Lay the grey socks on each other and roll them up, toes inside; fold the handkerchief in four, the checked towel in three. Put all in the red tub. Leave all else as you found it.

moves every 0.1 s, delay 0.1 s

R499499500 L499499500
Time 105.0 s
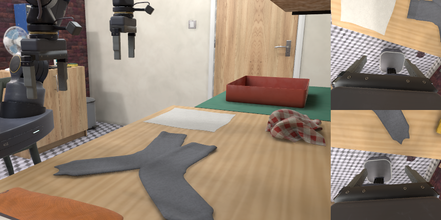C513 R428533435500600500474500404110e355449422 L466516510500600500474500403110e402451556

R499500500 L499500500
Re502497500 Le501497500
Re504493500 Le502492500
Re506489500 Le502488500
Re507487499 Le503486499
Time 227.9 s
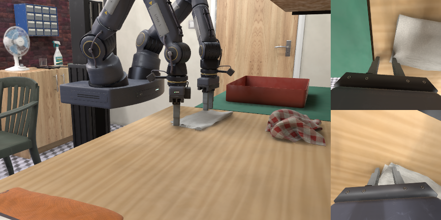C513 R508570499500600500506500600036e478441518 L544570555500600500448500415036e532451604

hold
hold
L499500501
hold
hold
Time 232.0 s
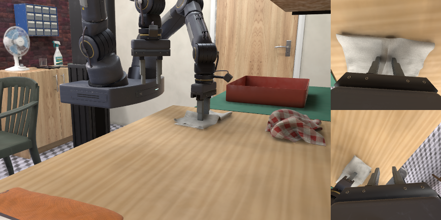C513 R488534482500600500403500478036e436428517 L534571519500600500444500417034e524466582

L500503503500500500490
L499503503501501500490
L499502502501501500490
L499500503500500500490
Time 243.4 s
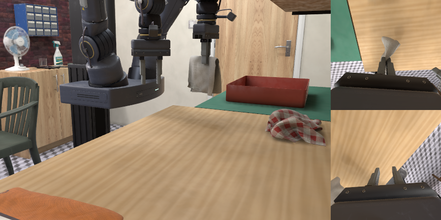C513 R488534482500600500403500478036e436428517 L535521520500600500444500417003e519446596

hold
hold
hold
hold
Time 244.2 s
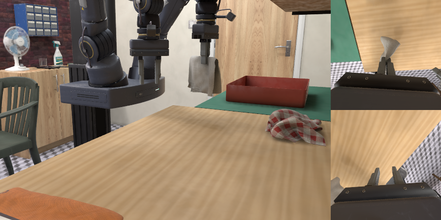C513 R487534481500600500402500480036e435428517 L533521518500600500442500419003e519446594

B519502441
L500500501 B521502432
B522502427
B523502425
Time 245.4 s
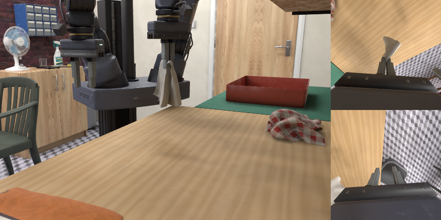C513 R442534464500600500404500528036e413428520 L501521474500600500411500455003e524446548

hold
hold
hold
hold
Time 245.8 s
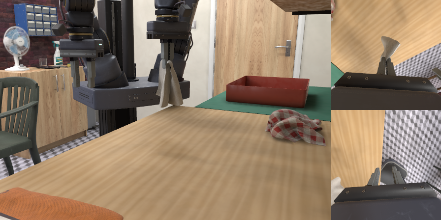C513 R442534464500600500404500528036e413428520 L501521475500600500411500455003e524446548

hold
hold
hold
hold
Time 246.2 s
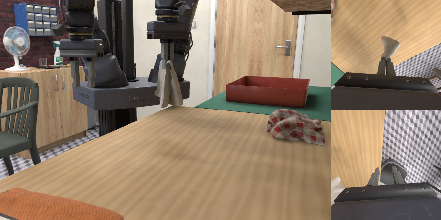C513 R442534464500600500404500528036e413428520 L501521475500600500411500455003e524446548

hold
hold
hold
hold
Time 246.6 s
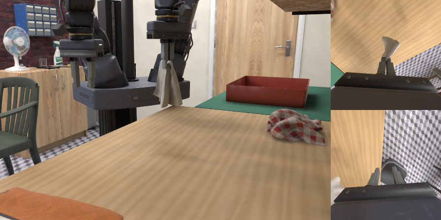C513 R442534464500600500404500528036e413428520 L501521475500600500411500455003e524446548

hold
hold
hold
hold
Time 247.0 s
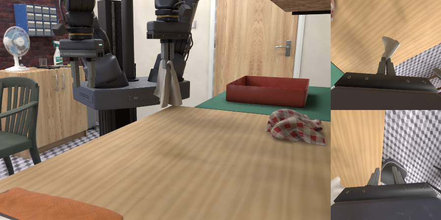C513 R442534464500600500404500528036e413428520 L501521475500600500411500455003e524446548

hold
hold
L520499519499494499500
L540499536497488497500
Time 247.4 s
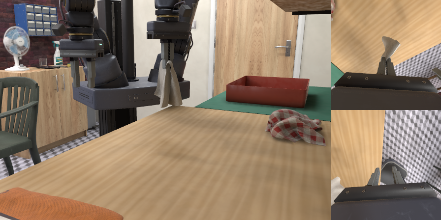C513 R442534464500600500404500528036e413428520 L501521475500600500411500455003e524446548

L551498545496485496500
L549498544497485496500
L549499543497485497500
L549499543497485497500
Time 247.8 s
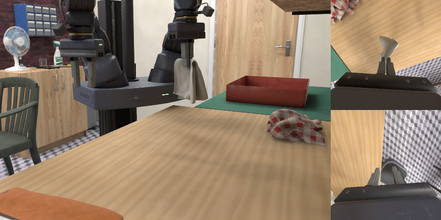C513 R442534464500600500404500528036e413428520 L519521490505600496421501439003e532435564

L549499544497485496500
L548499544497485496500
L548499544497485496500
L548499545497484497500
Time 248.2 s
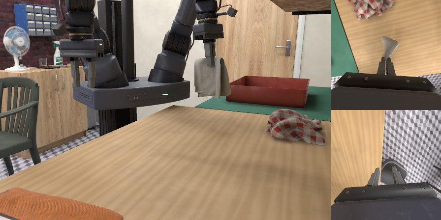C513 R442534464500600500404500528036e414428520 L540521507511599492436501423003e538428582

L546499546496484497500
L544499547495484497500
L542499548494484497500
L541499549494483497500
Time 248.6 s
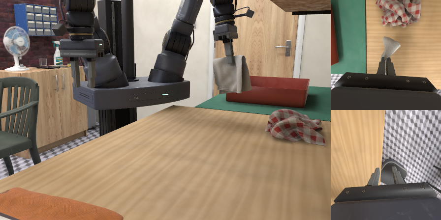C513 R442534464500600500404500528036e414428520 L560521526517598490455498410003e540425600

L541500550493483497500
L541500551493482498500
L540499551493482498500
L540499551493482497500
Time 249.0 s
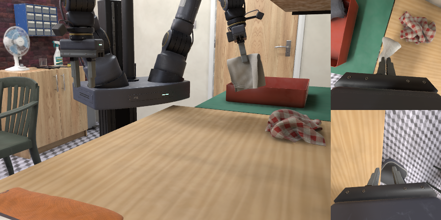C513 R442534464500600500404500528036e414428520 L578521546523596485479490403003e538425618

L540499550493483497500
L540499550493483497500
L540499550493482497500
L541500551492482497500
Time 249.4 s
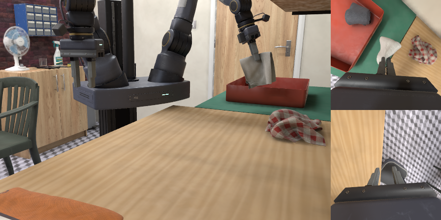C513 R442534464500600500404500528036e414428520 L595521567531593481503480402003e534426629

L540500549492483498500
L541501549492483498500
L540503546491484498500
L540504544491484498500
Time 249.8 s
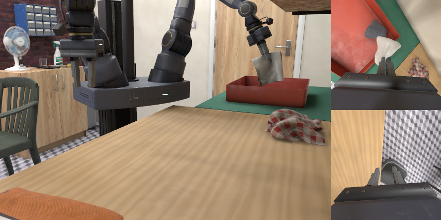C513 R442533464500600500404500528036e414428520 L613522587538590479527468409003e532425630

L539504542491484498500
L539504541490485498500
L539505540489485499500e534509477
L541506542489484498500e539514483
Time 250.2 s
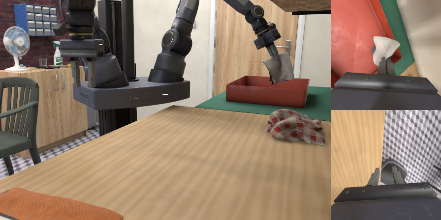C513 R442534464500600500404500528036e414428520 L629524605545586477545456423003e541426620

L541508542489484498500
L542508541489485498500
L539510536490487499500
L537513533491489499500
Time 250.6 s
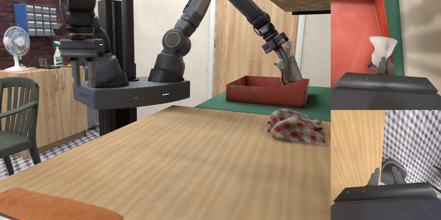C513 R443534464500600500404500528036e414428520 L647527622551582474560444442003e558433614

L534515528492491499500
L533517526493492499500
L531520524494492499500
L528522523494493499500
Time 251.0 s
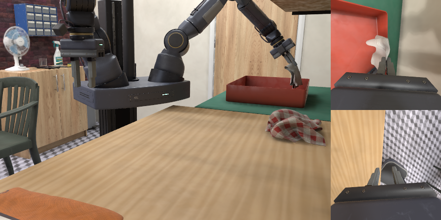C513 R443533464500600500404500528036e414428520 L663534634555579472566438458003e573446615

L514524518496495499500
L498527513
L483528511
L473528513500500500500
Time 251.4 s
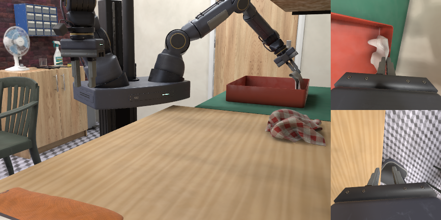C513 R443533464500600500404500528036e414428520 L670545642558577472569436466003e582457620

L467528515e500503510
L467527515
L468526514
L470522513
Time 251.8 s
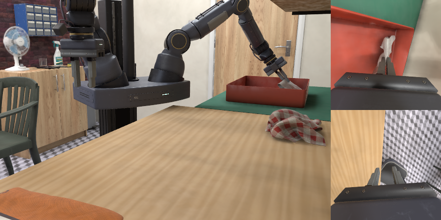C513 R443533464500600500404500528036e414428520 L658557648558577472569436466003e582459625

L471519513
L473516512
L481511509
L492504504
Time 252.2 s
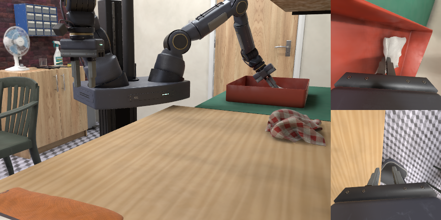C513 R443533464500600500404500528036e414428520 L646565653558577472569436466003e581461630

hold
hold
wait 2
L498499500
L498499499
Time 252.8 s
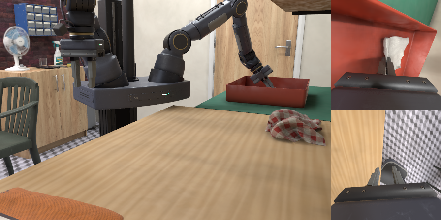C513 R443533464500600500404500528036e414428520 L644567654558577472569436466003e581461631

hold
hold
hold
L500495500500500500519
L500491500
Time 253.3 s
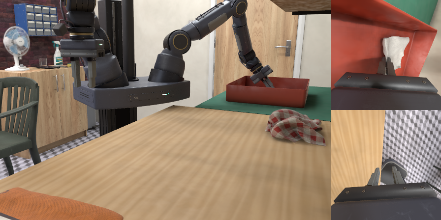C513 R443533464500600500404500528036e414428520 L644567654558577472569436466003e581461630

L491482504
L481474509501501500500
L481461509505506499500
L485453505510513499520
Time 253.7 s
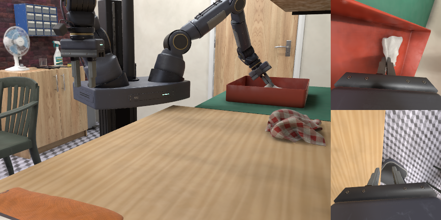C513 R443533464500600500404500528036e414428520 L641560655557577472569436466003e578456630

L486454496514521499500
L483461490517527499519
L479473485517529499500
L476482483517531499503
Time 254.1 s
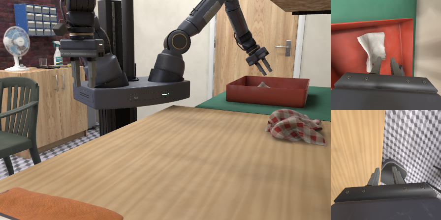C513 R443533464500600500404500528036e414428520 L635542655551581472554444437026e567443626

L475488482517531499500
L475490483517530499500
L474491482516531499500
L474492482516531500504
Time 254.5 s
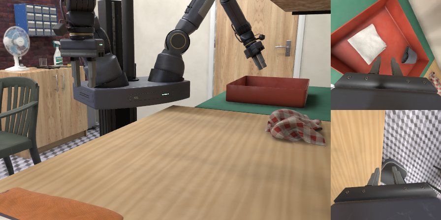C513 R443533464500600500404500528036e414428520 L625536648541587473518463409029e557434624

L475492483516530500500
L475491482516531499503
L474490482517531499500
L475491483516529499500
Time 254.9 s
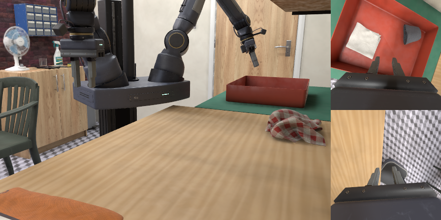C513 R443533464500600500404500528036e414428520 L614533640531592478475486404036e545428623

L484494490510518500500
hold
L499500501500501501500
L500500501
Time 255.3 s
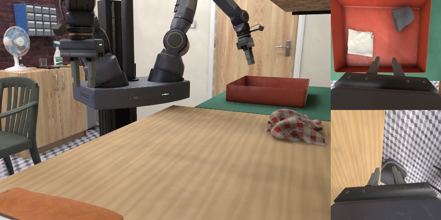C513 R442534464500600500404500528036e414428520 L607530635527595485449501414036e535425625

hold
hold
B500498508
B501494521
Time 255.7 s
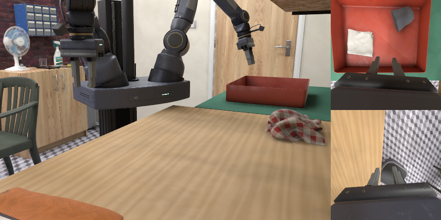C513 R442533464500600500404500528036e414428520 L608531636526595484449500414036e535425625

B503490537
B504486549
B505483561
B505481569
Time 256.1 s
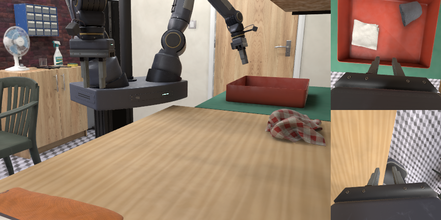C513 R452533460500600500402500519036e418428512 L600531646528595487457500410036e529425629

B506480574
B506480576
B506481573
B505482566
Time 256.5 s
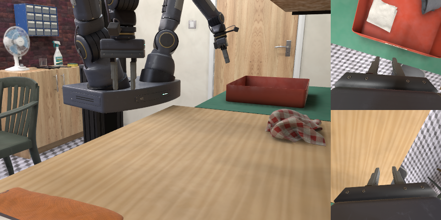C513 R475533454500600500400500498036e431428498 L581531667530595493477500403036e515425635

B505484557
B504488546
B502492531
B501496516
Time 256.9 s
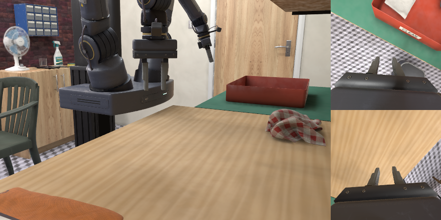C513 R494534452500600500402500481036e443428489 L562530680531595498494500400036e503425638

hold
hold
R515502501499496498500 L508503476500502499500 B500500500
R530505501498492496500 L517506451499504498500
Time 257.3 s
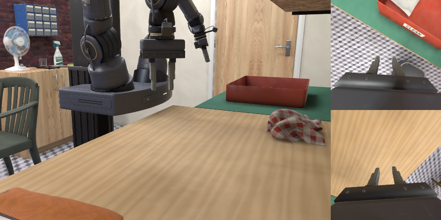C513 R497533453500600500402500478036e445428488 L559531683531595499497500400036e501425638

R539507501497491495500 L522507437499505498500
R538506501497491495500 L521507438499504498500
R536506502497491495500 L520506440499504498500
R537506502497490494500 L521507438499505497500
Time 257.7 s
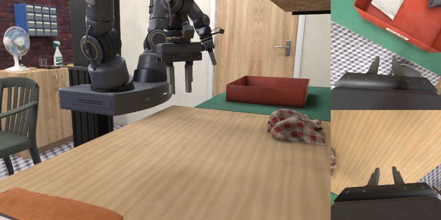C513 R512536453506600497406504467036e453430484 L567534660533594496491499400036e497424638

R535506502496490494500 L521507439499505497500
R534506502496491495500 L520507440498504497500
R534506504496491495500 L520506440498504498500
R534505504496491495500 L520507439499504498500
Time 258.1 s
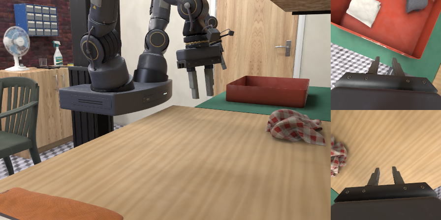C513 R527539453514599493412509454036e462433482 L575537634536593493484498401036e501425639

R533505503496491495500 L521507439499504497500
R533505503496491495500 L521507438499504497500
R532506504495491495500 L521506439499504497500
R530505505495491496500 L520506440499504497500
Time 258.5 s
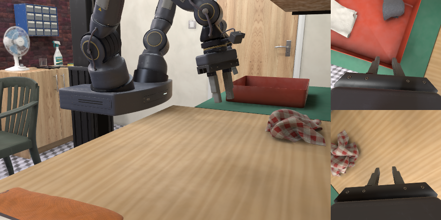C513 R542541455521597490420512442036e470437480 L584540608538592490478498403036e514427636

R528504506495491496500 L520506440498504497500
R526503506495491495500 L520505441499504497500
R525503507495491495500 L521505439499504497500
R524503507495491496500 L520505440499504497500
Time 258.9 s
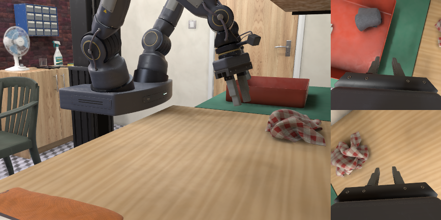C513 R554544457529595486429511431036e477440481 L593543583541590486472498404036e528430622

R524504507494492496500 L520505441499504497500
R526504507494492496500 L520505441499504497500
R530504505495492496500 L520505443499504497500
R535505501495492496500 L520506443499504497500
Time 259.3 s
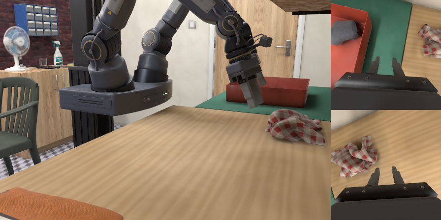C513 R565546459536592483439509422036e484443483 L601545557543588483466498406036e537436604

R538506498495492497500 L518506448500504497500
R542506497495493497500 L516506451500504498500
R546506494495493497500 L516507452499504498500
R547507493494494497500 L517507453499503497500
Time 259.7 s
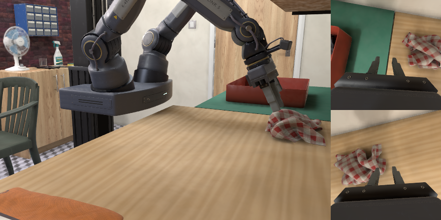C513 R581548458542589481448506415036e494450483 L609548534545587480461499408036e544445590

R548507492494494496500 L516507452499503497500
R546506493495494497500 L515506455499503497500
R529504495497496498500 L509504473
R510501499 L503501490500501499500
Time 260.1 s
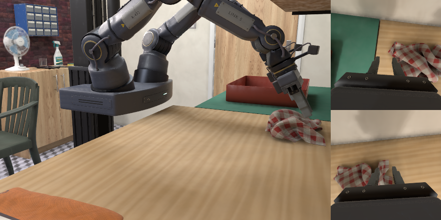C513 R601551455547586478456501410036e505464482 L615552514547585477457500410036e549456578

hold
hold
hold
hold
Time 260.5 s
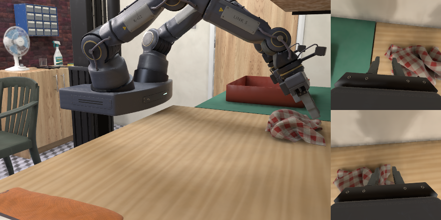C513 R604552454548585478457500410036e507467482 L616552512548585477456500410036e549457577

R500499500
L500500502
R499499500
hold
R499499500
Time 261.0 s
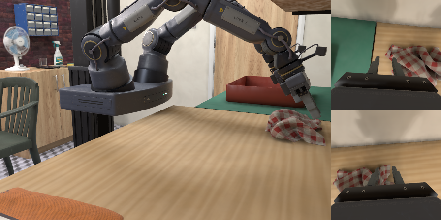C513 R604552454548585478457500410036e507467482 L617552512548585477456500410036e549457577

hold
R500507500 L503506502
R502521499 L510520505
R503532497 L514531506
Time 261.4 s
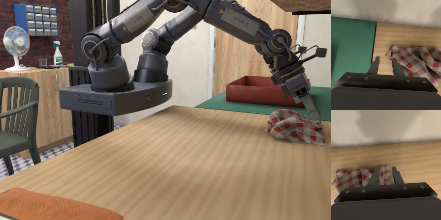C513 R604554454548585478457500410036e507468482 L618554512548585477456500410036e550458577

R503533497 L512534504e515527496
R502526499 L506527500
R501517500 L500517495
R500509500 L495509491
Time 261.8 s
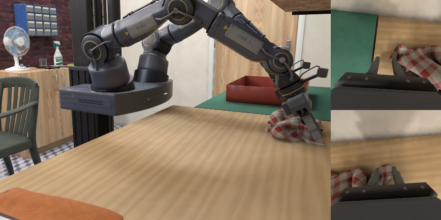C513 R606567453548585478457500410036e511476481 L622567513547585477456500410036e555467575

R499504500 L493504489
R499502501 L494502491
R499504501 L497504495
R500504502500500500489 L498504498500500500489
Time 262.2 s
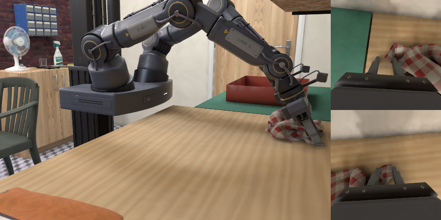C513 R606569453548585478457500410036e512478481 L620569509548585477456500410036e554470571

R500503502 L498503498
R500503504500500500490 L498503497500500500477
R500503504500500500490 L498503498
R500503505500500500490 L498503500501500500484
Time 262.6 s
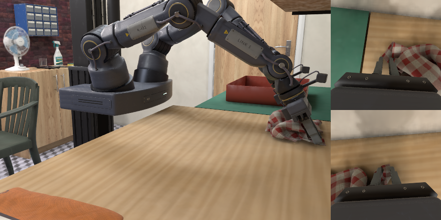C513 R606569453548585477457500410025e512479482 L619570507548585476456500410013e553471570

R501503506500500501490 L498503499
R501503505500500501490 L498503500
R500503504 L498503500500500501500
R499502502500500500492
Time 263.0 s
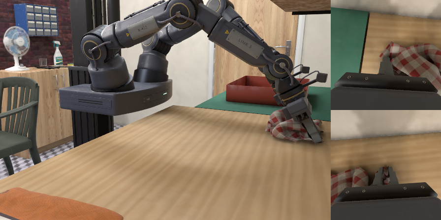C513 R607569455548585477457500410015e513479483 L619570507548585477456500410000e553471569

R499502502500500500492
R499501502500500501492 L498501500
R499499502e499504496 L498499500
R499496502500499500495e499502495 L498497499
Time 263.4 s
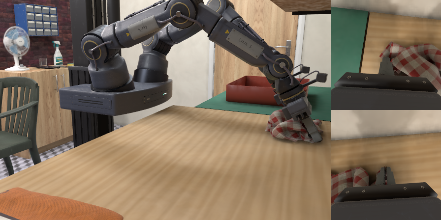C513 R607569455548585477457500410005e513479483 L619570506548585477456500410000e553471569

R499493502 L498494500
R495485504500500500500 L494485502
R489474506 L488473505
R484464508 L484464507
